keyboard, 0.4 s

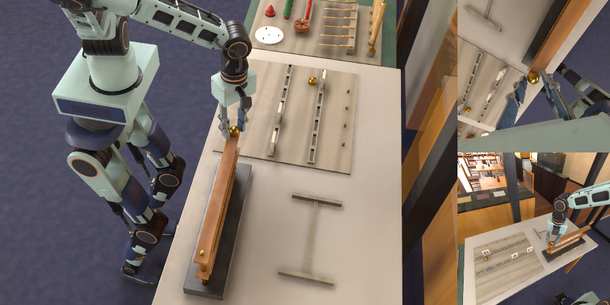R 13 939 851, 0 100 0, -83 0 -56, 38. Base. Camera 1145, 0 77 63, 100 0 0

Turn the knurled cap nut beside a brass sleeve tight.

> s2 q31
